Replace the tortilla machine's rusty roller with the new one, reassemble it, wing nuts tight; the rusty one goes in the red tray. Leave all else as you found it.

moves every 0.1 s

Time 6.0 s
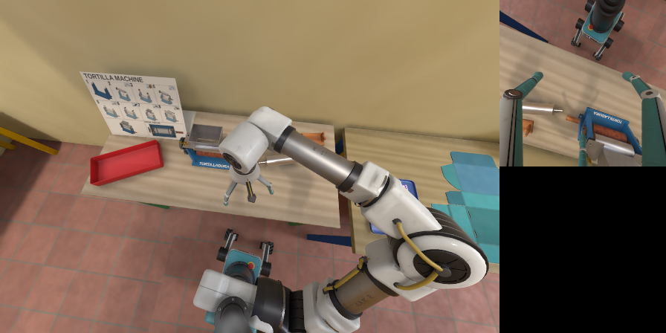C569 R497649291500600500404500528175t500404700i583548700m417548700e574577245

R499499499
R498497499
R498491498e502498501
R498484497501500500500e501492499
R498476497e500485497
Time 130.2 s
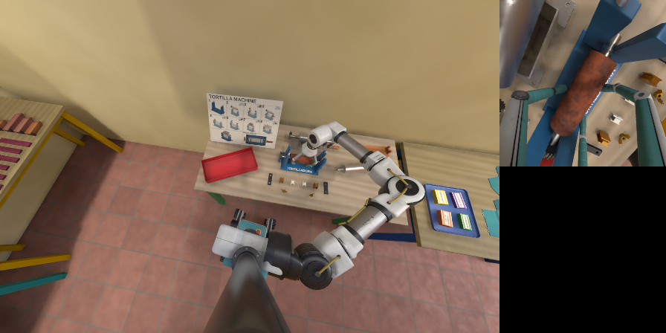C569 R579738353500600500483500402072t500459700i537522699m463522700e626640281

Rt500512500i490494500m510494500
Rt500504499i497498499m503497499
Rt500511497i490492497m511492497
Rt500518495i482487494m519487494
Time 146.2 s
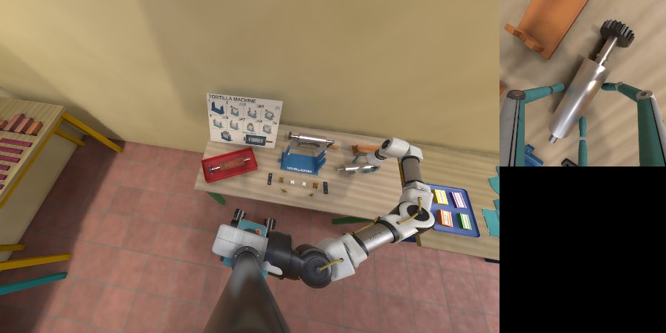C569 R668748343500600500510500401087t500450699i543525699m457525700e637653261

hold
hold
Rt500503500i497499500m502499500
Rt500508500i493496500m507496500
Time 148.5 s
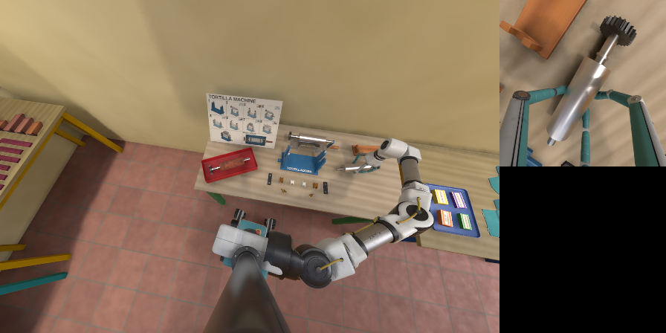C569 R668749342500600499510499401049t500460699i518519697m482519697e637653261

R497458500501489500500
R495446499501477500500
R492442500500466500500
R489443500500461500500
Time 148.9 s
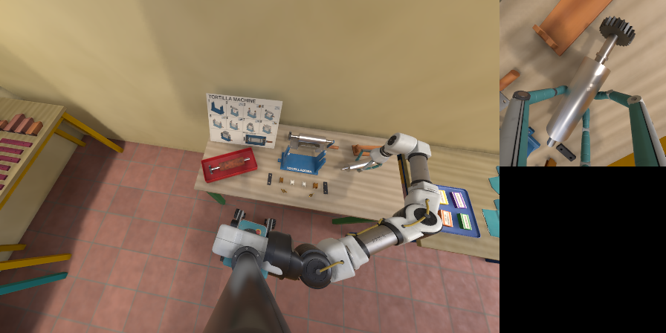C569 R667735343500600500529500404048t500460699i518519697m482519697e638648258

R485447501500460500500
R481450502500459500500e499482501
R476453503500459500500e498483501
R472456504500459500500e497484502
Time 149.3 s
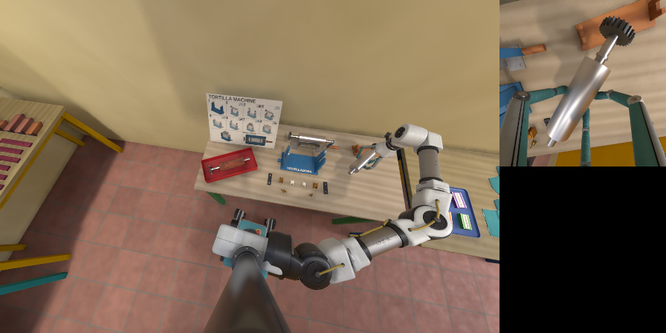C569 R662720344500600500567500426048t500460699i518519697m482519697e637642257

R467459504500459500500e497485503
R464461505500459500500
R459464505500459500500
R456467506500460500500
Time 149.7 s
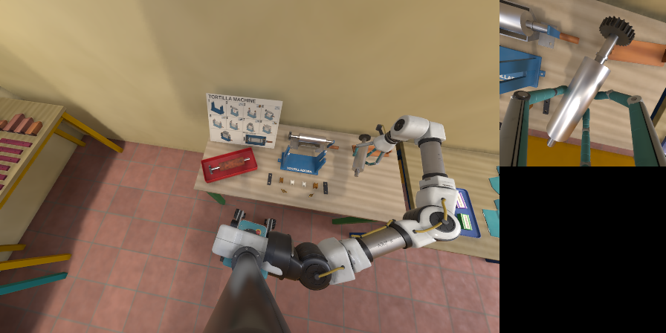C569 R652709345500600500593500463048t500460699i518519697m482519697e637636256

R451471507500460501500
R448474508500460501500
R443477509500459501500
R439479509500459500500
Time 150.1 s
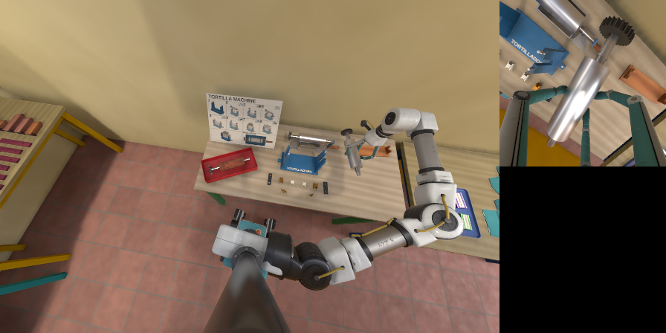C569 R637701348500600500600500506048t500460699i518519697m482519697e635633258

R435482510500459500500e492493516
R431485510500459500500e490492520
R428488511500460501500e488492523
R425492512500461501500e486493526
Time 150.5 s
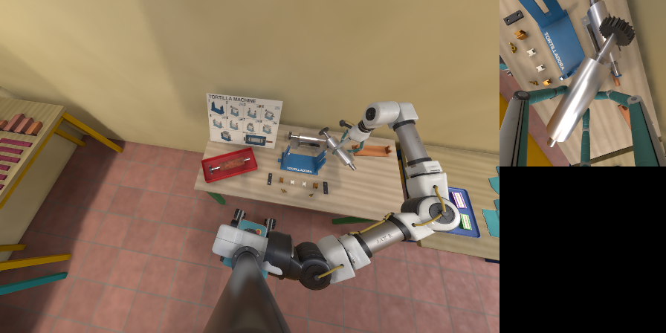C569 R616697352501600500587500549048t500460699i518519697m482519697e633631264

R424495512500462501500e484496530
R424499512500463501500e482497532
R430504510500462501500e483501530
R438510509500462501500e484504528
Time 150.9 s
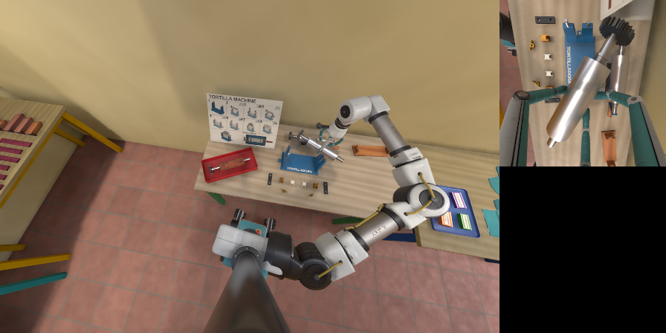C569 R593698356500600500559500580048t500460699i518519697m482519697e628629274

R453517507500461501500e489509521
R467523504500462501500e493512516
R481526501500472501500
R491524500
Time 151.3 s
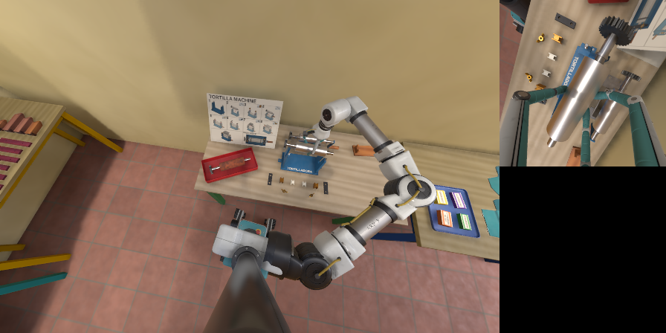C569 R581705358500600500523500597048t500460699i518519697m483519697e625632280

R496519499
R498513499500498500500
hold
hold
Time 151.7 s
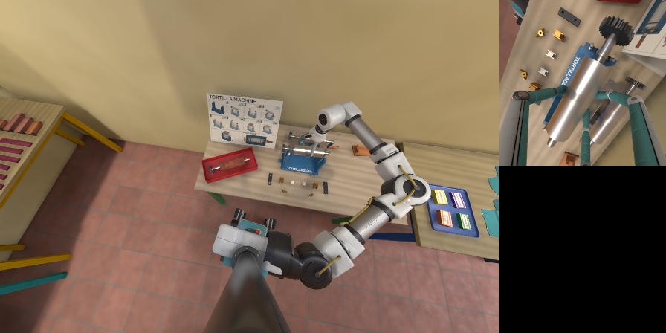C569 R581711358500600500517500599048t500460699i518519697m482519697e625635281

hold
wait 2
R498497499
R498498499
hold
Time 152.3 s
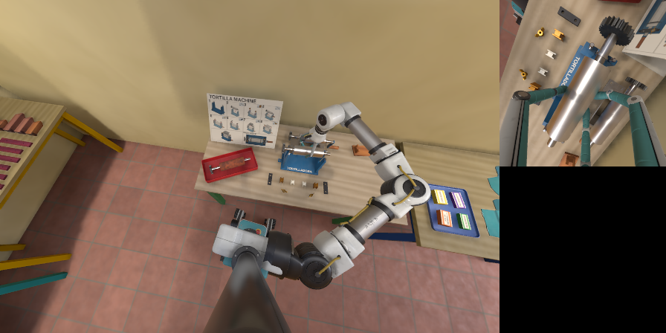C569 R581712358500600500517500599048t500460699i518519697m482519697e625635281

hold
R499497499
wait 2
R500498498500500502500
R500501497501501503500
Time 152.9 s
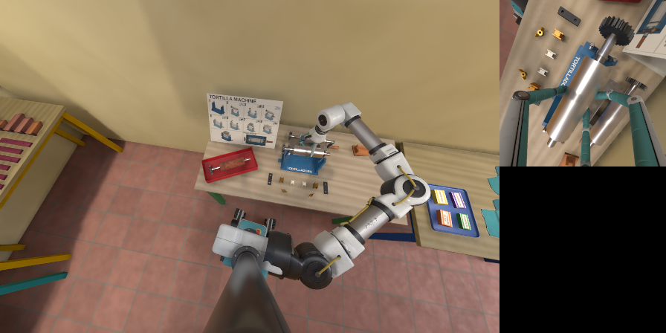C569 R581712358499600500517500598048t500460699i518519697m482519697e625635281

R500504497
R500508497
R499513498
R498519499t500523495m509484496
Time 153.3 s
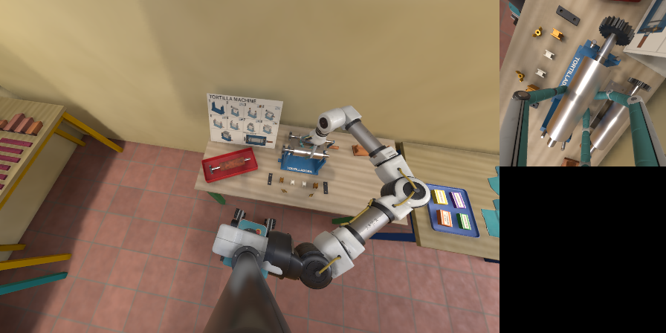C569 R581716358497600501518500598048t500460699i518519697m482519697e627637280

R498526499
R499531499
R499533499
R499534499e501516502
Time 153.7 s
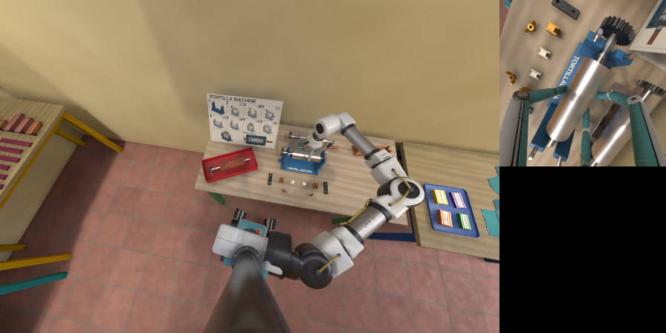C569 R581727358497600501518500598048t500460699i518519697m482519697e627642280

R498531499e501513501
R498528498m510486496e500512502
R498520499e499510503
R499513499e500508501
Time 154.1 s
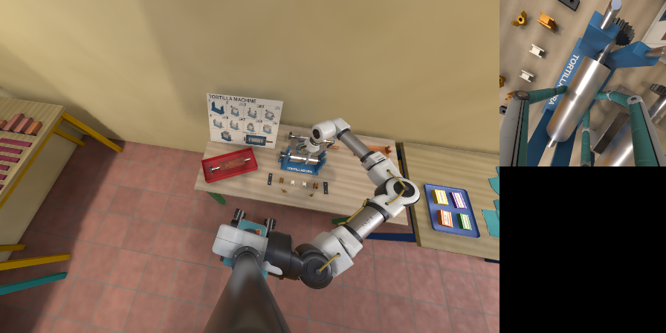C569 R581736357497600501518500598048t500460699i518519697m482519697e627645281

R499506499e500506501
Re501503499
hold
hold
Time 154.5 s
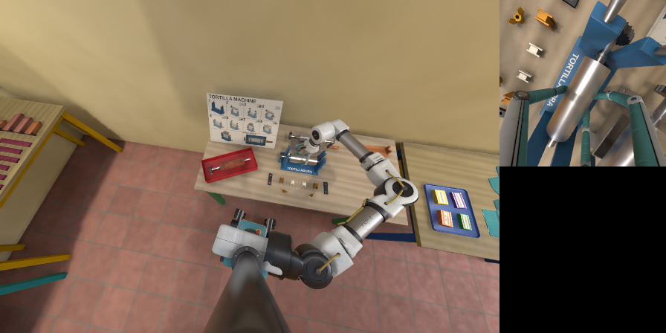C569 R581737357497600501518500598048t500460699i518519697m482519697e627646281

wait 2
R498498499t500512498i495493498m505493498
Rt500499500i500500501m500500501
Ri501500500m499500500
Rt500499500i502500500m498500500
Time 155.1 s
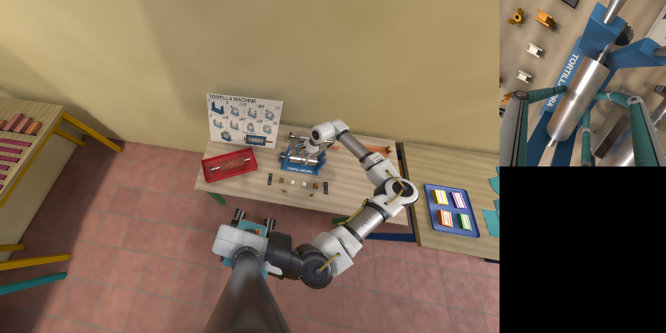C569 R581737357497600501518500598052t500457700i518520698m481520698e627646281

R499498499t500499500i502500499m498500499
Rt500498500i503501500m497501500
Rt500492500i515504501m485504501
Rt500488500i522506502m478505502
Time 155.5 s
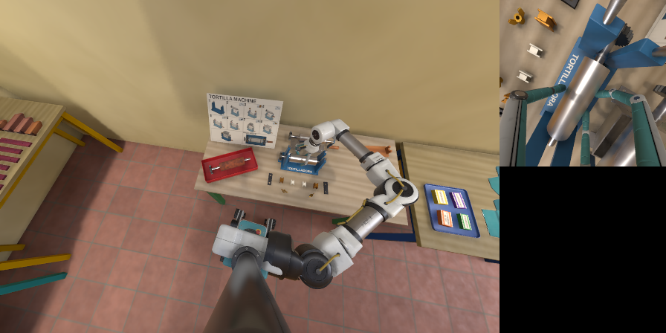C569 R581737358497600501518500598067t500452700i528522698m472523699e627646281

Rt500492500i518504501m482503501
Rt500499500i509501501
Rt500504500
Rt500505500
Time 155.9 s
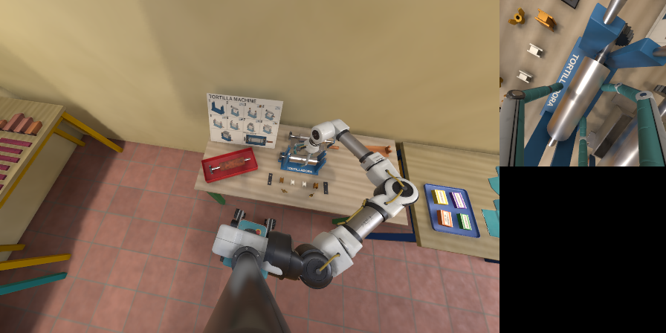C569 R581737357497600501518500598086t500449700i542525700m458525699e627646281

Rt500504500i500499500
Rm500499500
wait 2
R499491499
R499481499
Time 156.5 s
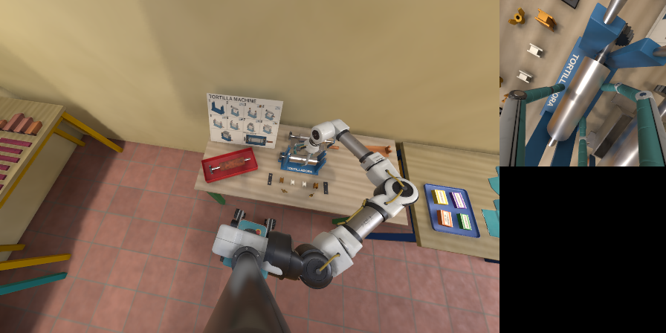C569 R581737357497600500518500598083t500452700i542524700m458524699e627646281

R499470499
R499462499500502500500t500503500i498498500m502499500
R500454497500510500500t500508500i493496500m507496500
R502447493500520500500t500512500i490494500m510494500e504477489
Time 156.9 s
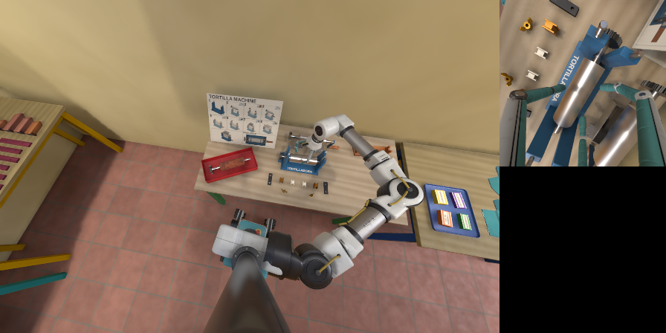C569 R581727357497600501521500598077t500455700i539522700m460523699e627642280

R506446484500529499500t500512500i489494500m510494500e507474481
R511450474499535499500t500512500i489494500m510494500
R518461462499537499500t500502500i498499500m502499500
R523473452499538500500t500507498i492496498m508496498
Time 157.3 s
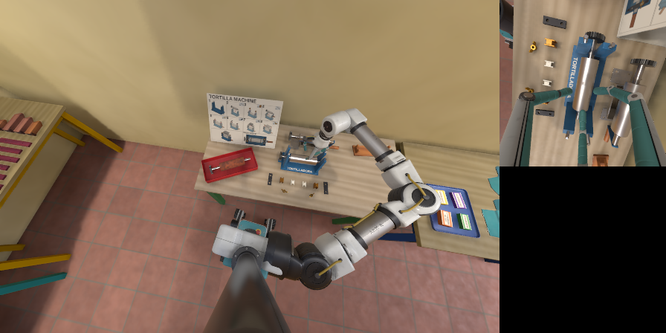C569 R585711351498600501552500585050t500469700i527516700m472516699e631634273

R527486444499538500500t500503500i496498500m503498500
R529497440499538499500t500504500
R528508442499537499500i499499500m501499500
R526518446499538499500t500507498i492495498m508495498
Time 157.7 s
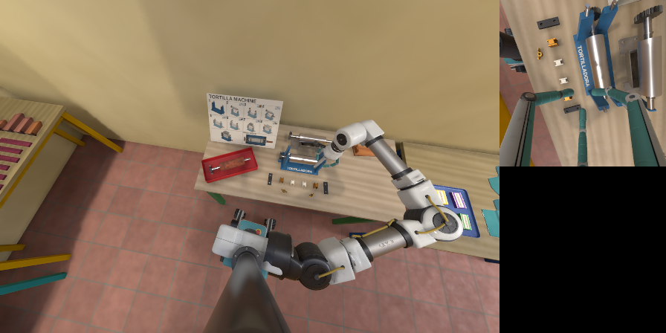C569 R594709334499600502582500557042t500473699i523514699m475514699e638635255

R522527453498538500500t500500501i501500500m501500500e515517451
R519535461498538500500t500498501i502501501m499501501e511518460
R514544469498538500500t500496501e508517469
R510551477499537500500
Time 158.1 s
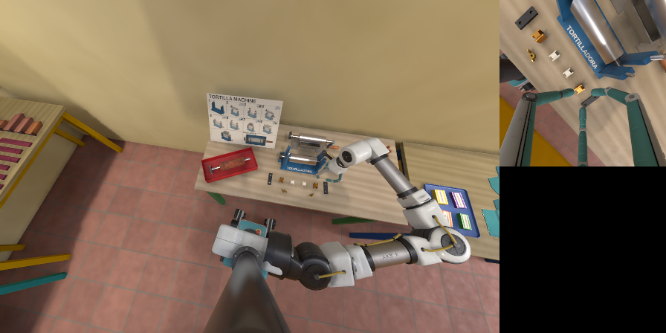C569 R601719321499600501598500519041t500473700i523513699m477513699e642641242

R506553484499534499500
R503549490499528499500
R501538495500519500500
R500526498500510500500
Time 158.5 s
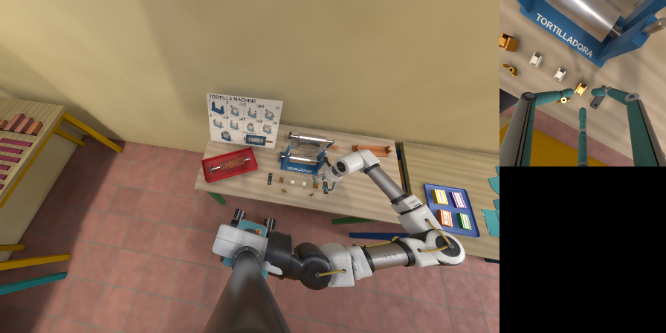C569 R602735316500600500599500486041t500473699i523513700m477514699e643646240

R499515499
R499509499
hold
hold
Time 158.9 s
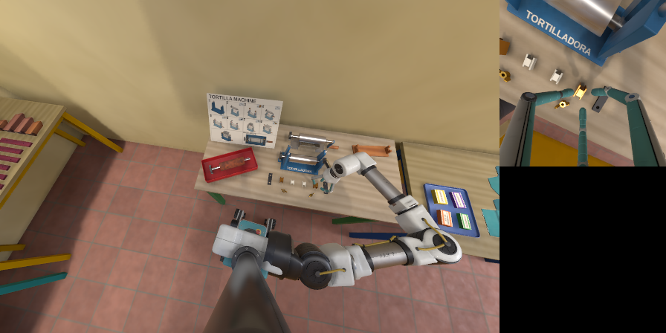C569 R603740316500600500598500482041t500473699i523513700m477514699e643647240

hold
hold
R499503499
R499508499500501500500
R499514499
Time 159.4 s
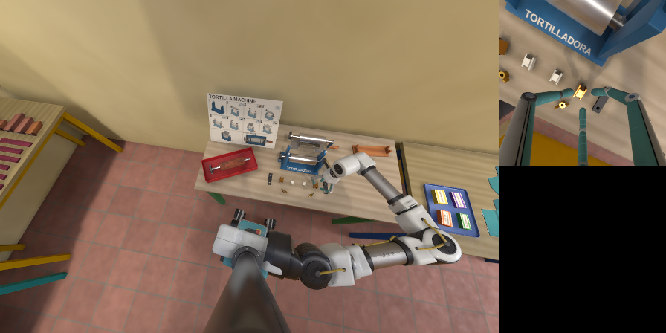C569 R603741316500600500598500482041t500473699i523513700m477514699e643648240

R499516499
R499514500
R499511500
R498507500
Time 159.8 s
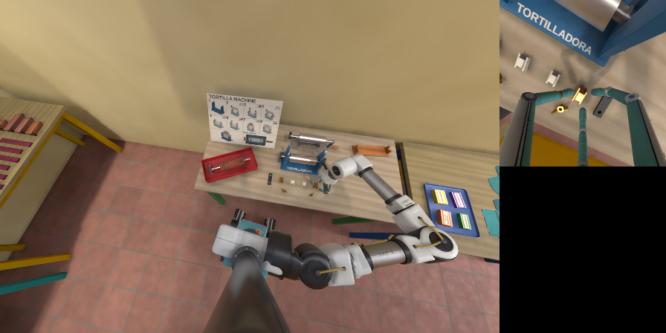C569 R603746316500600499598500482041t500473699i523513700m477514699e643649241

hold
hold
R499499499t500503500i497499500m502499500
Rt500505500i496498500m504498500
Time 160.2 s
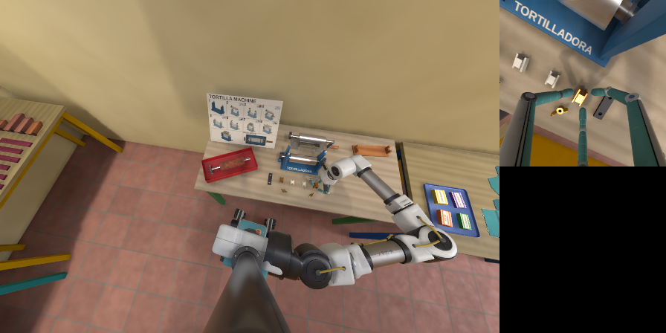C569 R603747316500600500598500482040t500473699i523513700m477513699e643649241

Rt500505500i496497500
Rt500505500i496497500m504498500
Rt500499500i496497500m504498500
Rt500499500i495498500m504498500
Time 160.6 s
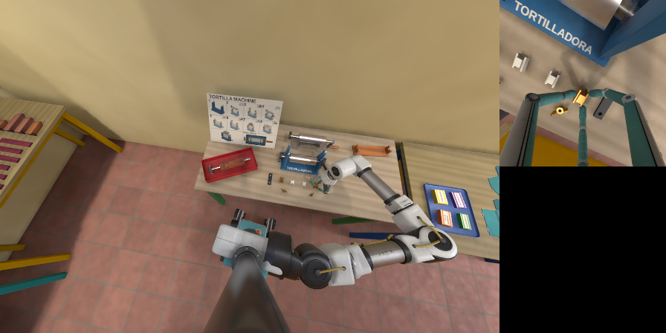C569 R603747316500600500598500482030t500478700i518510700m481511699e643649241

Ri500501500m503498500
Ri502501500m503498500
Rm503498500
Rm504498500
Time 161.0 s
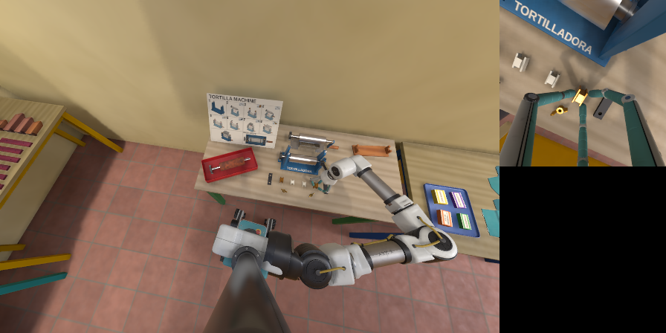C569 R603747316500600500598500482027t500477700i518510700m486509699e643649241

Rm504498500
Rt500502500i498499500m501499500
Ri498499499
Ri497499499m500499499
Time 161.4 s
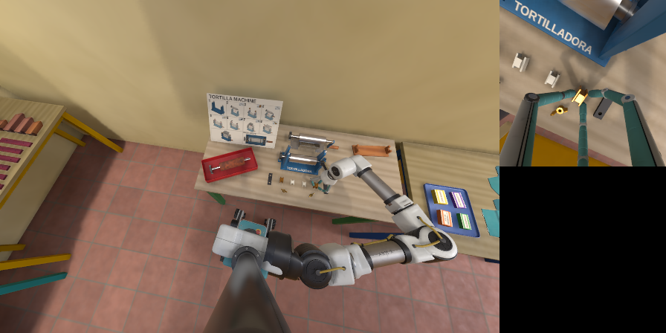C569 R603747316500600500598500482025t500477700i517510700m488508699e643649241

Rm501499499
Rt500502499i499499500
hold
hold
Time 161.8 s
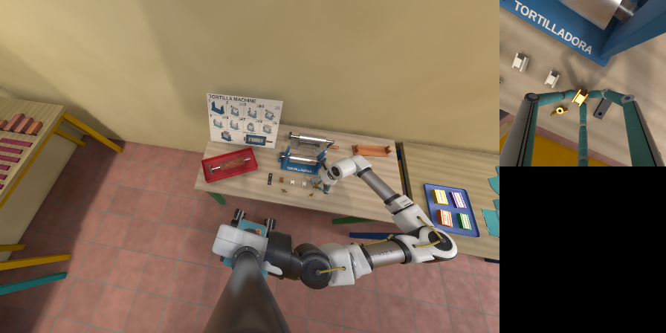C569 R603747316500600500598500482024t500478699i516510699m488508699e643649241

Rt500505498i495496498m506496498
Rt500509498i491494497m509493497
Rm509493497
Rt500509498i495496499
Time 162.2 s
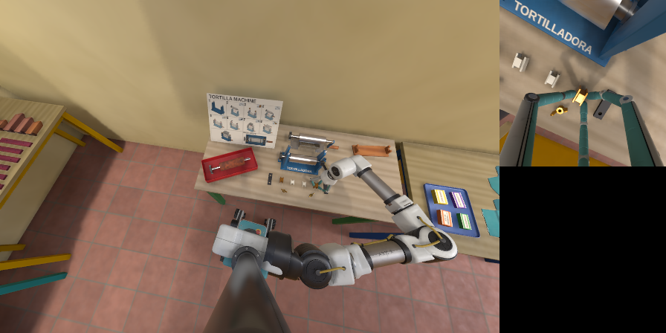C569 R603747316500600500598500482017t500479699i510508698m492508698e643649241

Ri499496499m504493497
Rm503492498
Ri499495499
hold
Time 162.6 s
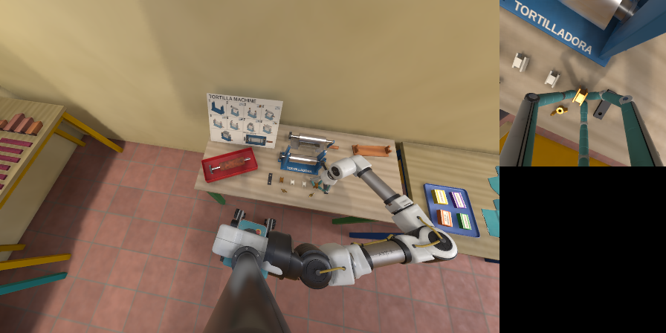C569 R603747316500600500598500482017t500479699i511508698m492508698e643649241

R499497500i499496500m503491498
R499489500
R499478500e501491494
R499462500i500496499m502490498
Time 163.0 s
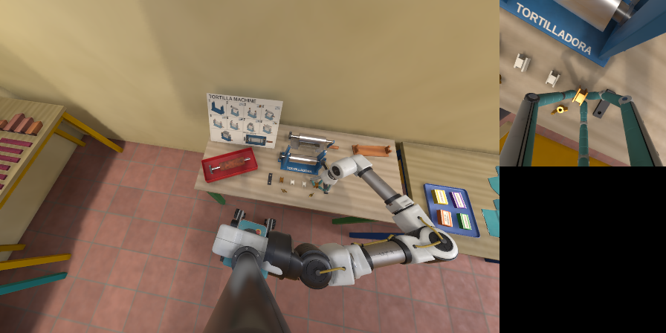C569 R603745316500600500598500482017t500478699i511508698m492507698e643649241

R499449501
R499439504
R499434506i501496499
R500432510
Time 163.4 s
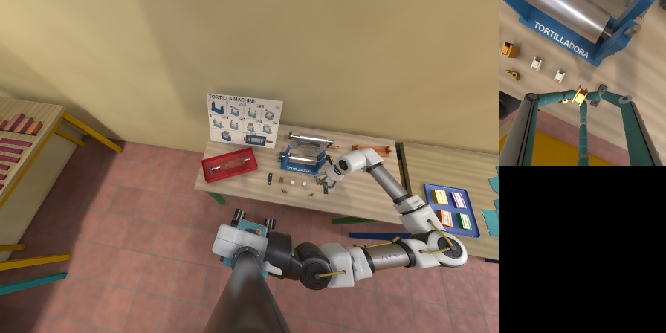C569 R603728318500600500598500482017t500478699i511507698m492507698e643644239

R500432514e497480506
R502434520i502495500e495479514
R503437527e493476520
R504443536t500509498i495496498m505495497e490476529
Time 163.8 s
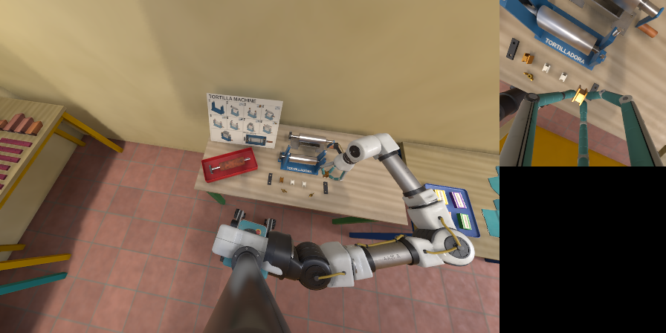C569 R604707323500600500598500482017t500478699i511507698m492506698e641637243

R505452545
R507465554
R508480558
R507498553
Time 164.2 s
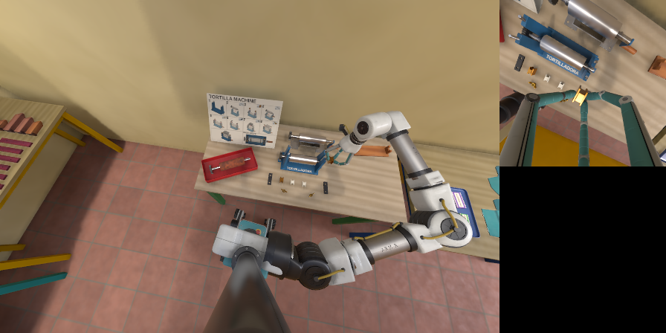C569 R606695339499600499598500482016t500478699i510507697m493508698e637631256

R506513542m503493498
R503523526501501500500
R501526513e498509510
R500523504e501508502
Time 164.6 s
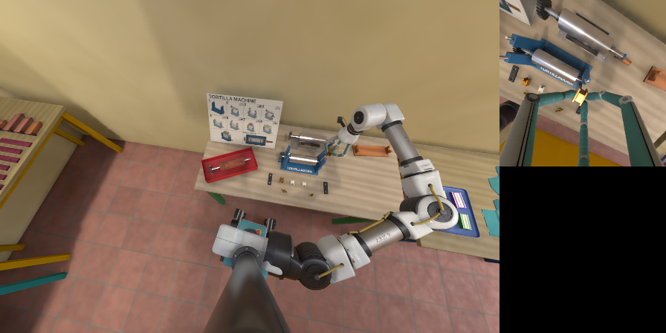C569 R608701349499600499598501481016t500478699i509507697m493507698e634632265

R499516501
R498508499m502492498
R498503499
hold
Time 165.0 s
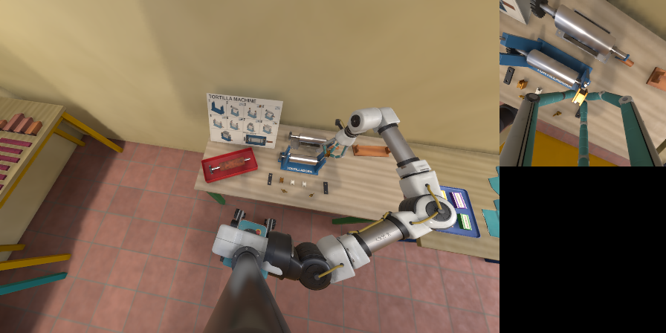C569 R608705350499600500598501481016t500478699i509507697m492507698e634633264

Rt500509497i498495499
Ri497496499m505495498
hold
hold
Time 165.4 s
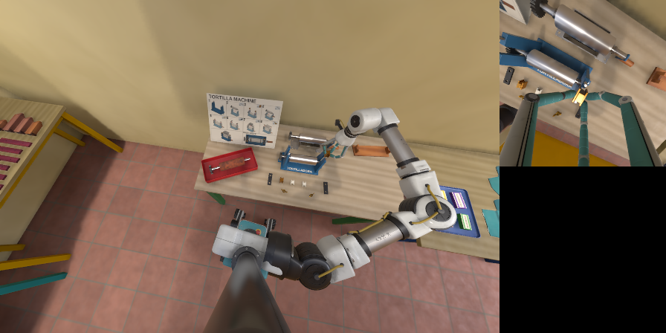C569 R608705350499600500598501481016t500479699i509508698m493508698e634633264

R500500499501498502500
R500502499502498503500
R501505499502498503500
R500508499t500508498i496495498m504493498
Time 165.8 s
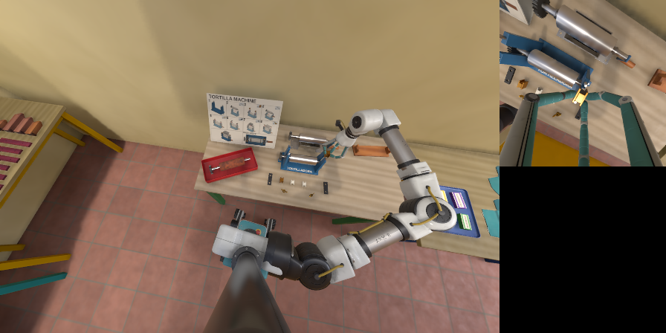C569 R608706350497600501598503483016t500479699i509508698m493508698e635634263

R499514499
R498520499
R499528499
R500533499
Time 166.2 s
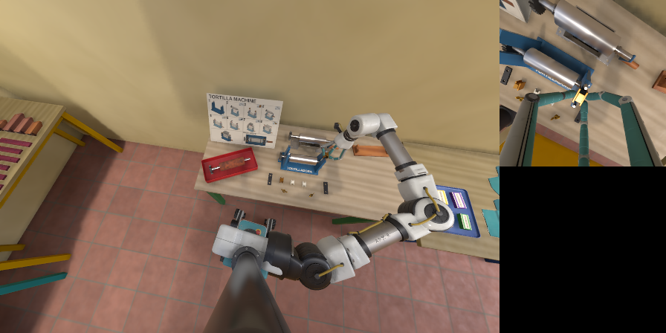C569 R608712350496600501598504483016t500479699i509508698m493508698e635637263

R500535499
R500532499
R499525499
R499518499
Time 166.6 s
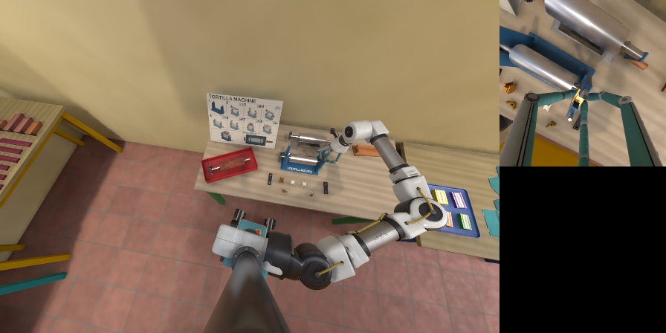C569 R609723350496600501598504483015t500478699i508507697m494507698e636641263

hold
hold
R499500499
hold
